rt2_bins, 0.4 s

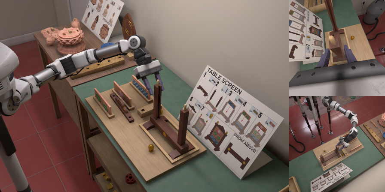R 686 -413 224, -30 -66 -69, -91 41 0, 45. Base. Camera -207 -950 1043, 64 43 -63, 56 -83 0

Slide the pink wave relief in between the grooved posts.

0 165 177 116 157 115 127 151 128 128 128
